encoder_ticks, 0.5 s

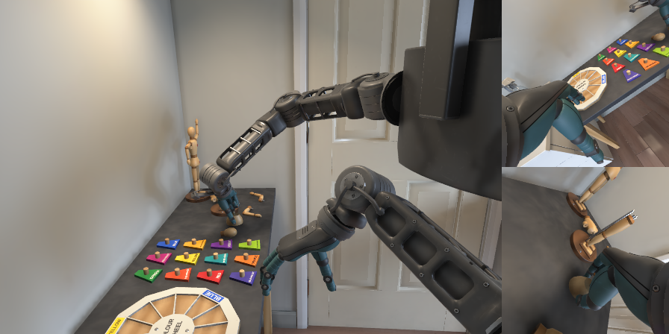R joints 71 71 -101 90 -118 95 -57, 392 -555 26, -29 7 -95, -23 -97 0, 20, tips 15 23 124, 15 73 125, 6 43 71, -10 40 63. L joints 40 32 -66 130 23 -87 53, 389 0 136, 0 -2 -100, -90 43 -1, 96, tips 15 12 123, 21 -106 124, 4 -106 125, -13 -107 122. Torso joints 449. Camera 607 481 524, -26 -92 -28, -96 28 -5
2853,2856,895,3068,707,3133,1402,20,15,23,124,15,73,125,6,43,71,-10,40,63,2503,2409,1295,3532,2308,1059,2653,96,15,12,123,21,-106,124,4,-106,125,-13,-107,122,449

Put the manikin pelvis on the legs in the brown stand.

2872,2878,907,3096,708,3162,1392,5,17,43,119,18,52,120,6,43,66,-10,41,58,2503,2409,1295,3532,2308,1059,2653,96,15,12,123,21,-106,124,4,-106,125,-13,-107,122,449
